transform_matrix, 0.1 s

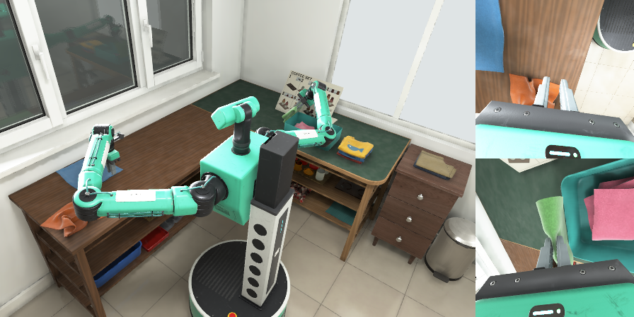R 167 -900 933, 57 -4 -82, -82 6 -57, 8. L 585 259 948, -1 0 -100, -100 9 1, 18. Base. Camera -528 1013 1963, 41 -69 -60, -84 -54 5
right matrix: -0.072 -0.816 0.573 0.167 -0.997 0.058 -0.041 -0.900 0.000 -0.575 -0.818 0.933; gripper: 0.008
left matrix: -0.090 -0.996 -0.006 0.585 -0.996 0.090 -0.001 0.259 0.001 0.006 -1.000 0.948; gripper: 0.018
base: 0.000 0.000 0.000

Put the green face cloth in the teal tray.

right matrix: -0.073 -0.811 0.580 0.154 -0.997 0.061 -0.040 -0.898 -0.003 -0.581 -0.814 0.926; gripper: 0.004
left matrix: -0.090 -0.996 -0.005 0.585 -0.996 0.090 -0.001 0.259 0.002 0.005 -1.000 0.948
